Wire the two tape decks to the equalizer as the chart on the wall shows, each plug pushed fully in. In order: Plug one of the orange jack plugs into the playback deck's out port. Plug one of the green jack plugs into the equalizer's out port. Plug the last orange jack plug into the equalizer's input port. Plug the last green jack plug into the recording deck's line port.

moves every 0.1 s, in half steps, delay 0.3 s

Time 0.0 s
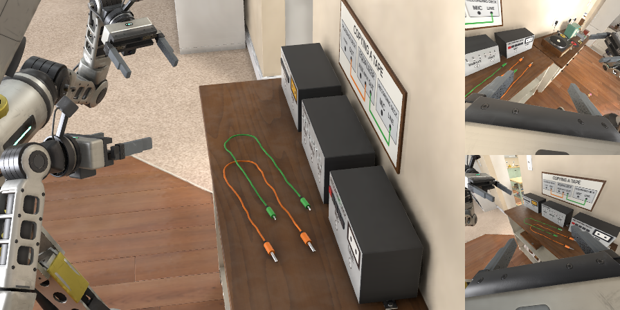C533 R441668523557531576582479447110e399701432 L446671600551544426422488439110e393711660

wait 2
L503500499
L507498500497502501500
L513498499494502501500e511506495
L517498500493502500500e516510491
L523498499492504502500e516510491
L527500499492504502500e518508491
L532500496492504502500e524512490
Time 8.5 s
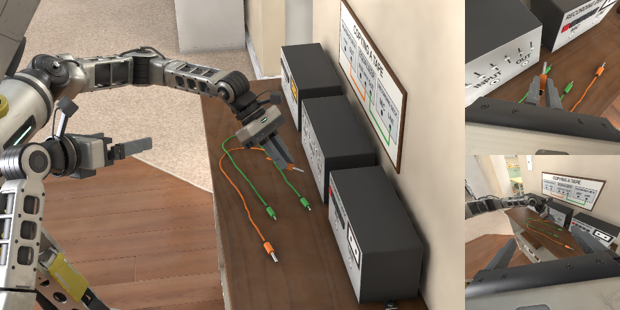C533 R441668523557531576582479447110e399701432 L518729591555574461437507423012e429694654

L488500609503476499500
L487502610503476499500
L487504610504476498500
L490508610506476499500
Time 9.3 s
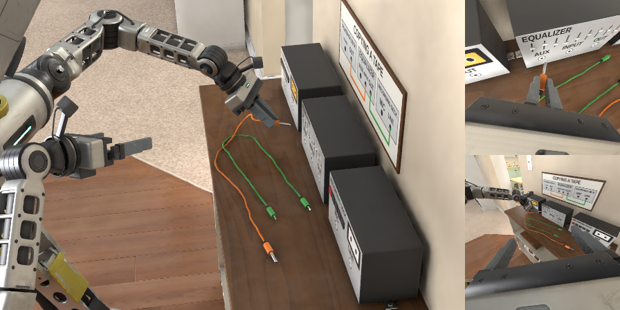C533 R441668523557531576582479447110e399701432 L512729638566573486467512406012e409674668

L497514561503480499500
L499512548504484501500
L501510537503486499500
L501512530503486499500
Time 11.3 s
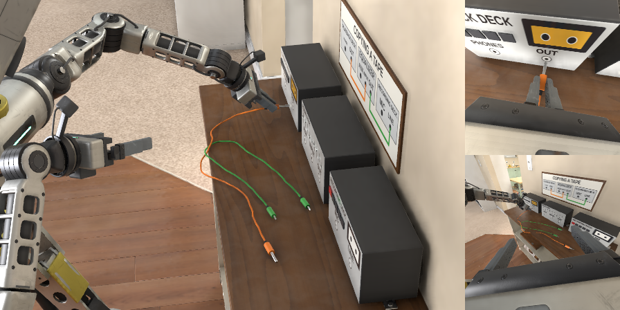C533 R441668523557531576582479447110e399701432 L514740674565573520511518402012e410677668

L519498501
L520498502
L522498503
L525498503
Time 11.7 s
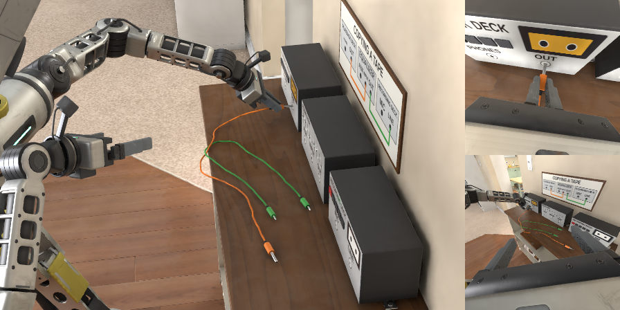C533 R441668523557531576582479447110e399701432 L518740674565573520511518402012e412680667

L525498503
L525498503
L525498503
L519498504
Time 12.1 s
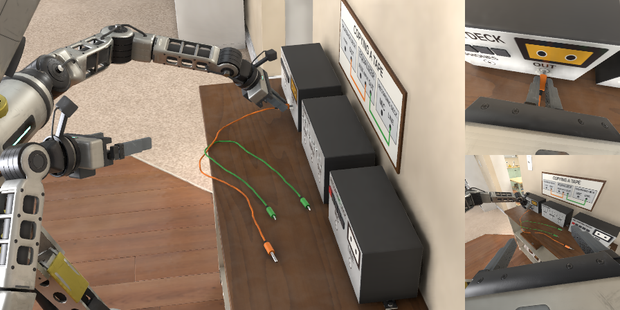C533 R441668523557531576582479447110e399701432 L521740674564574520511518402012e415684665

hold
L513498502
L506498502
L497498501
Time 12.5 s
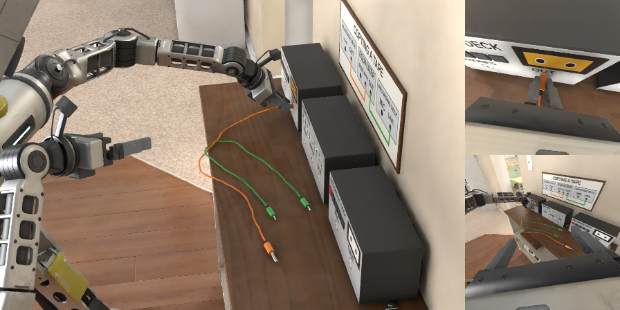C533 R441668523557531576582479447110e399701432 L524740675564574520511518402012e418687663

hold
L498498499
L498498499
hold
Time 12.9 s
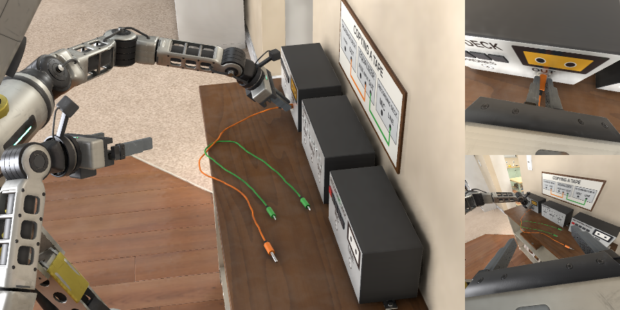C533 R441668524557532576582479446110e399701432 L523740675565573520511518402012e417686664

L498498499500500500520
hold
hold
hold
L497500501500502500500
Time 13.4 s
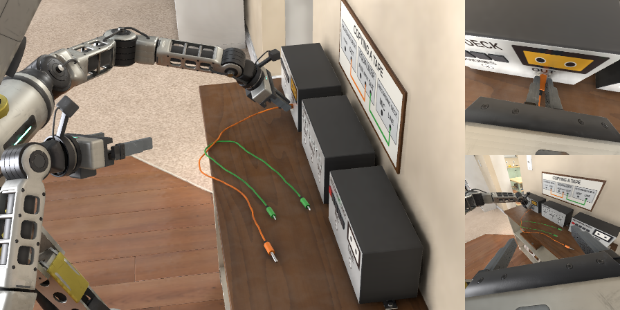C533 R441668524557531576582479447110e399701432 L523740675565573521511518402014e417686664

L496490495498508499500
L493480485498516499500
L490470472497524501500
L489464453494530501500
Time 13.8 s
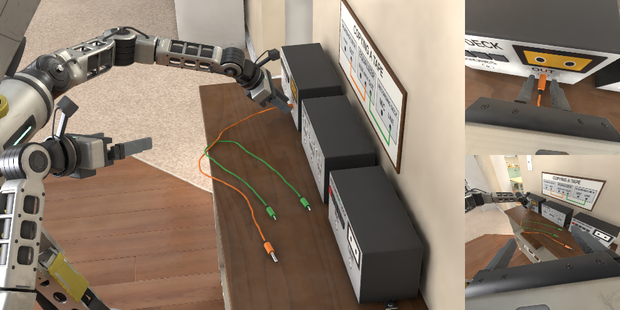C533 R441668523557531576582479447110e399701432 L523740674565573520510518402032e416686664

L488462436494534501500
L489466422496536499536
L490472408494534501500
L492478399496534502500
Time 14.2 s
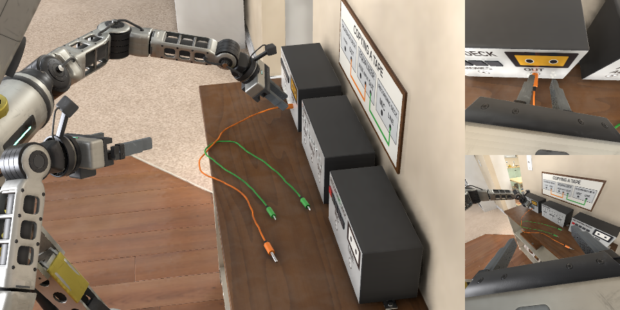C533 R441668523557531576582479447110e399701432 L521735670567573510497516401032e413681666

L493484393496534502500
L493488393494532501500
L496492393496532502500
L496494393496532502500
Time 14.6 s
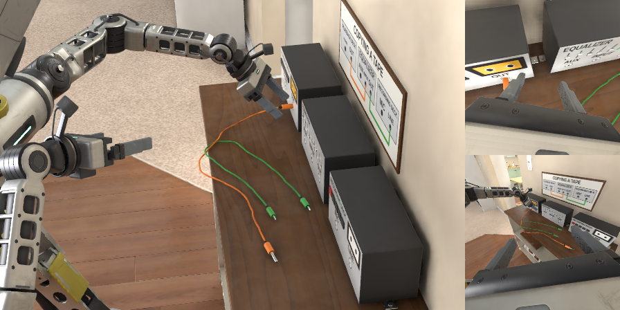C533 R441668523557531576582479447110e399701432 L519728652567574490472512405068e412678667

L499498392496532502500e536530479
L501500393495530504500e543530474
L501504393497532505500
L499510395498534503500
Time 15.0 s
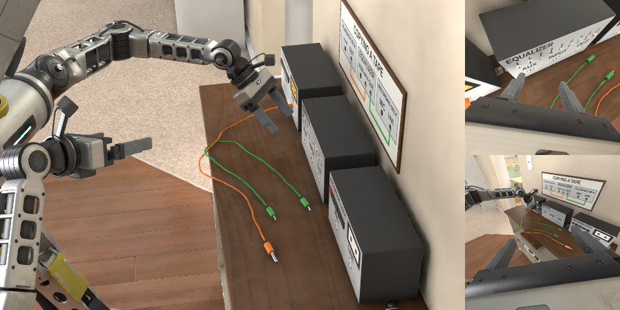C533 R441668523557531576582479447110e399701432 L518725626560574470447509416068e416683664

L503514400498534503500
L505514409498534503500
L506516421498534503500
L507520437498532503500
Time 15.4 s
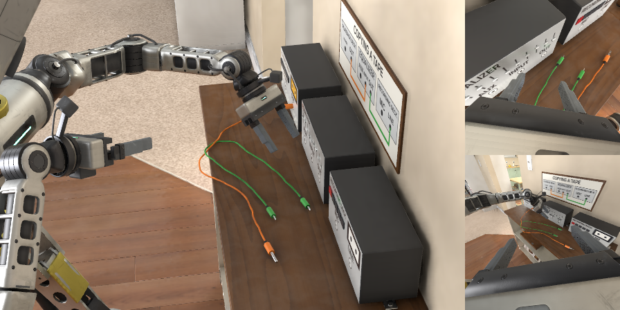C533 R441668523557531576582479446110e399701432 L518726602549575455427505431068e426691658

L509522455498528503500
L510520468498524503500
L508516481499518504500
L504510491501514503500
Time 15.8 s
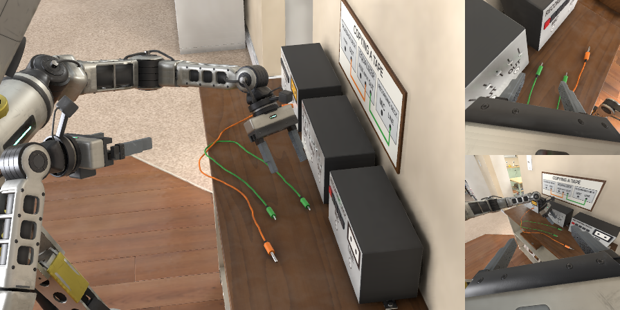C533 R441668523557531576582479446110e399701432 L519730585533575443412502452068e436697647

L502506497
hold
hold
hold
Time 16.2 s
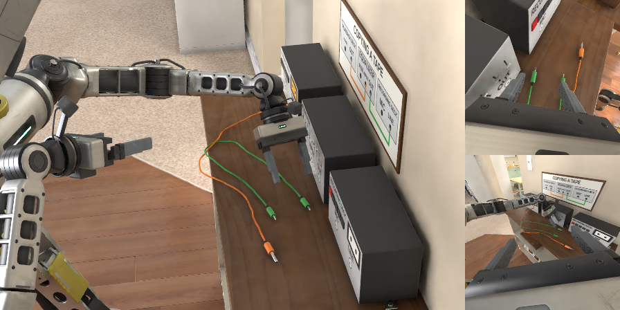C533 R441668523557531576582479446110e399701432 L521733580522575438406500466068e441699640

hold
L503516492500500500494
L507534483
L509548480
L508552481
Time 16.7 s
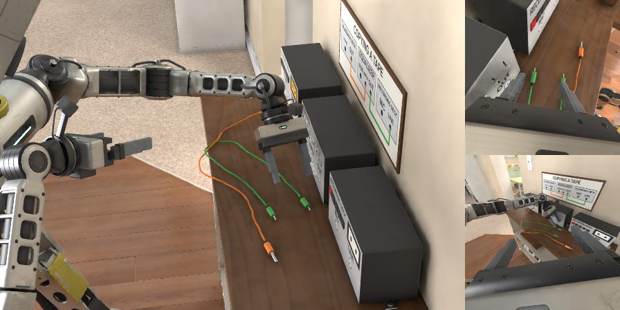C533 R441668523557531576582479447110e399701432 L521734580522575438406500466068e442699640

L505546486
L503534492
L502518497
L500510500
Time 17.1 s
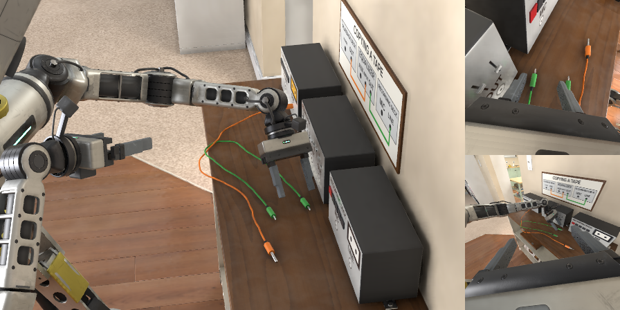C533 R441668523557531576582479447110e399701432 L523743576522575438406500467062e443702635

L500504500
hold
L500500500498498499460
L500500500498500499460
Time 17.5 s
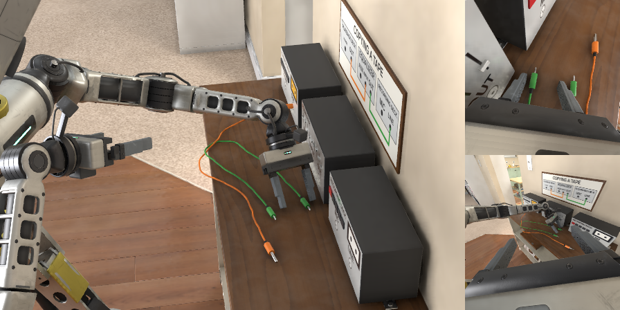C533 R441668523557531576582479447110e399701432 L523748575522575438406500466062e443704634

L499500502500500500460
hold
L500500500
hold
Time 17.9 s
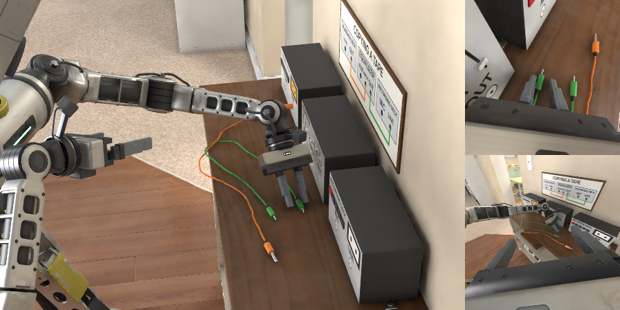C533 R441668523557531576582479447110e399701432 L523748575522575438406500466022e443705634

hold
hold
L500488500500492500500
L499478502500484500500
L497470505500474500500
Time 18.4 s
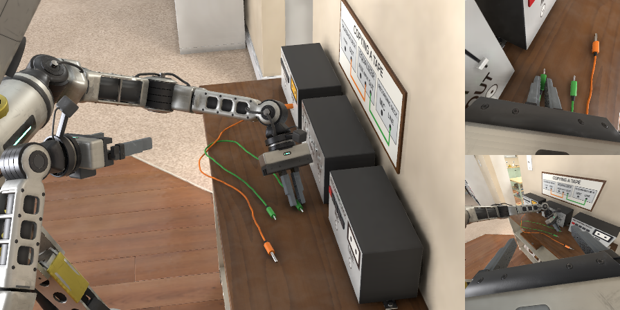C533 R441668523557531576582479447110e399701432 L523748575522575438406500466010e443705634

L495466507499468502500
L495466507498464503500
L494472508498464503500
L493478510499464502500
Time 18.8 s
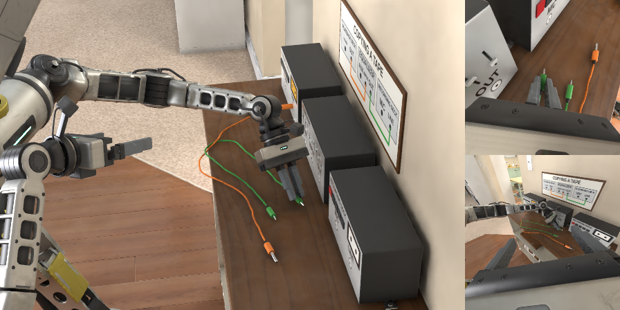C533 R441668523557531576582479447110e399701432 L523743576531575442412500452010e441703638

L494484513499464502500
L497488515497462501500
L497492515497462501500
L497496515499462502500
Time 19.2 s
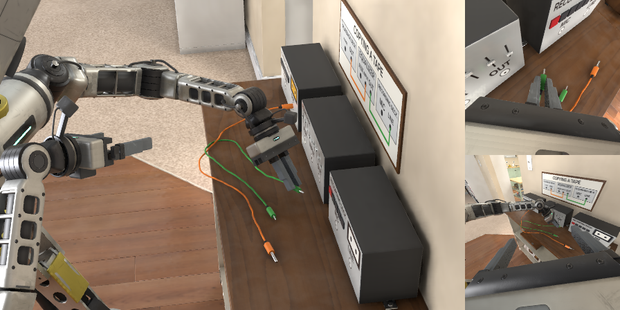C533 R441668523557531576582479447110e399701432 L521737578545575452428498430010e437700644

L499500516498462503500
L500504517498462503500
L503504517497464501500
L506506516498464499500
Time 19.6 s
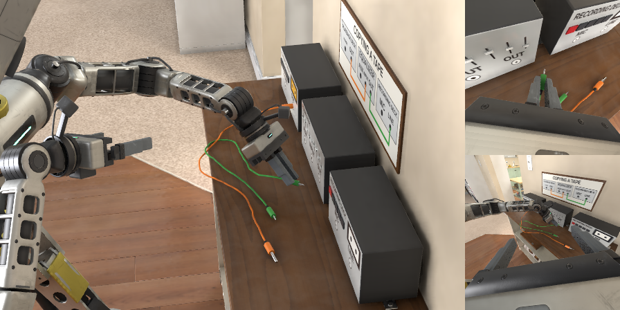C533 R441668523557531576582479447110e399701432 L521736581556575465451496413010e435700647

L506508516497462501500
L509508516499462502500
L513508514499464502500
L515508510498468499500
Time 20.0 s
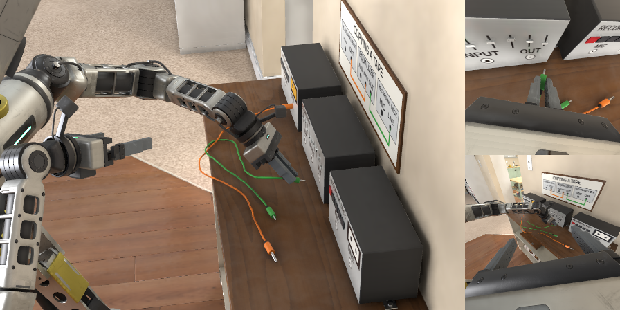C533 R441668523557531576582479447110e399701432 L521737585564575480477495403010e435701646

L513508509498472499500
L510506507500478500500
L508502503500484500500
L504502501
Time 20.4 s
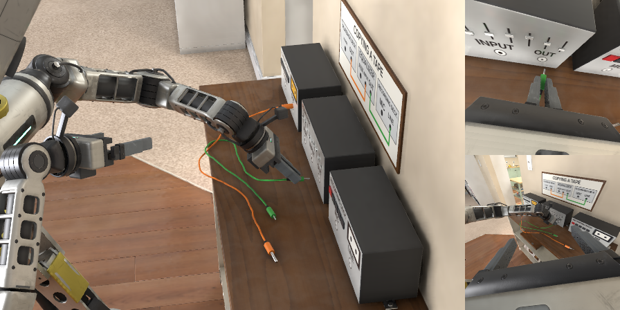C533 R441668523557531576582479447110e399701432 L524739588567575496502493400010e437705641

L502500501500498500500
L500500500
hold
hold
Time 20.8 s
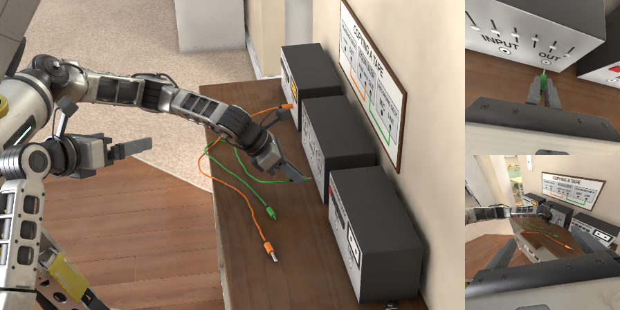C533 R441668523557531576582479447110e399701432 L525740588566575503512493401010e439706638

hold
L507500500
L514500500499500502500
L516500501
L514500500
L512500501
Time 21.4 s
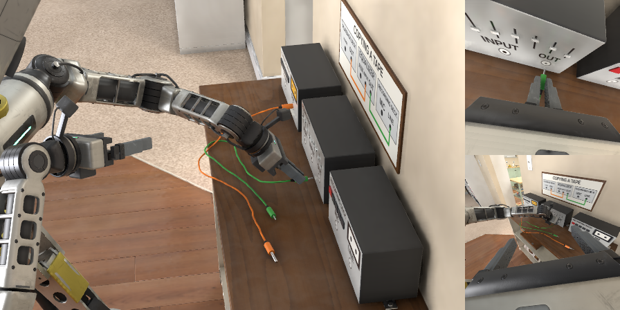C533 R441668523557531576582479447110e399701432 L526740588566575503512493401010e439706638

L511500502
L509500501
L510500500
hold
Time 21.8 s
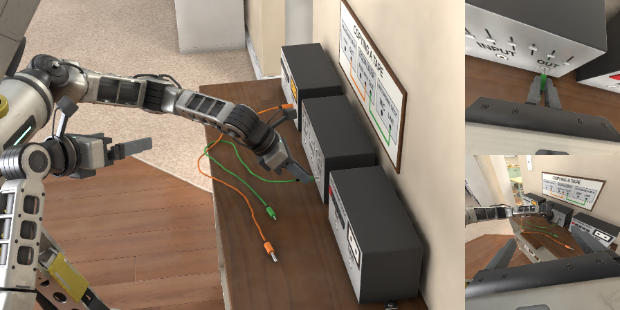C533 R441668523557531576582479447110e399701432 L529740589566575502512492401010e440706636

hold
hold
L512498501
L519498501
L520498502
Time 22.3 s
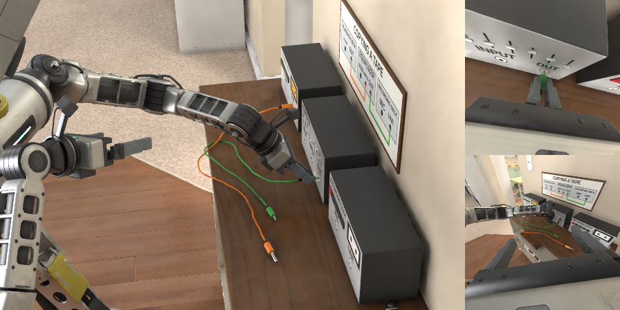C533 R441668523557531576582479447110e399701432 L531740589566576502512493401010e441706635

L522498503
hold
hold
L504498501
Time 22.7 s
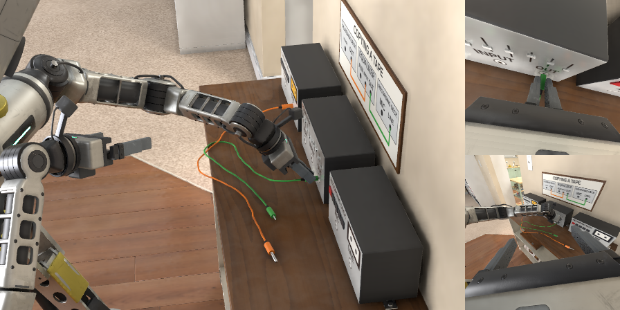C533 R441668523557531576582479447110e399701432 L532740589565576502512493401010e442706634

L498498499
L496498499
hold
hold
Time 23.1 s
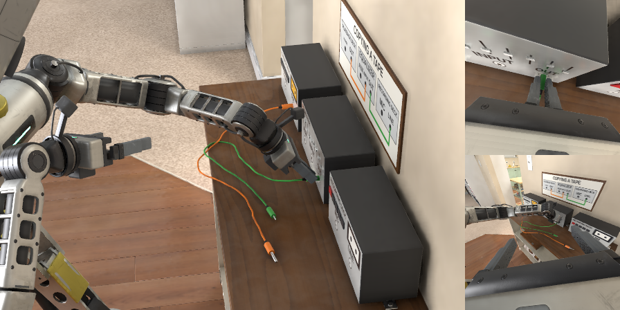C533 R441668523557531576582479447110e399701432 L533740589565576502512493401010e442706634

L497498498500500500520
hold
hold
hold
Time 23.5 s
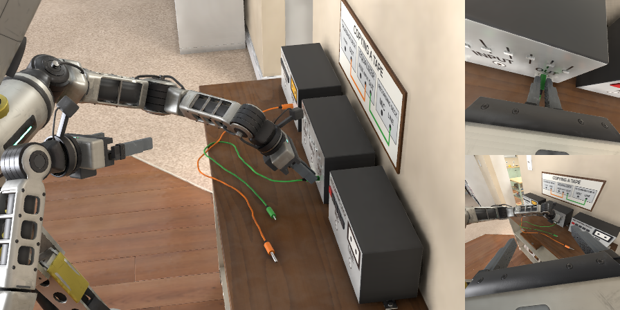C533 R441668523557532576582479447110e399701432 L533740589566575502512492401010e442706634

L499500502
L496492499500508500500
L493482495501518498500
L487472486503526499500
L479468478502532501500
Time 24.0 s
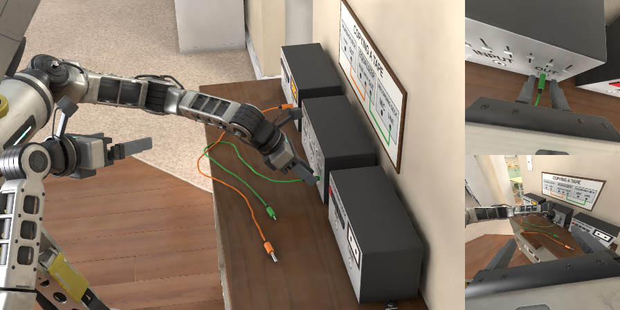C533 R441668523557531576582479447110e399701432 L532740589566575502512492401030e442706634

L473468469502536501500
L470472462503538499520
L466476455503538499500
L462482449502538501500
